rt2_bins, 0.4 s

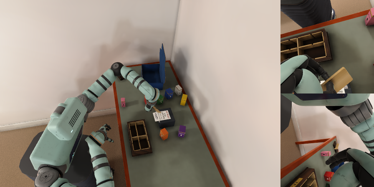R 321 83 985, 45 25 -86, -49 87 0, 70, tips 13 -1 105, 18 81 106, 3 81 105. L 535 360 933, 33 58 -74, 47 58 67, 0, tips 16 -31 90, 16 -44 92, 6 -38 53. Base. Camera 579 -418 1956, -11 65 -75, 99 16 0

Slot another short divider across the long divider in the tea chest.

0 128 128 128 128 128 128 35 128 128 128 128 128 128 128 128 128 122 116 124 138 148 74 254 128 128 128 128 128 128 128 128 128 128 128 128
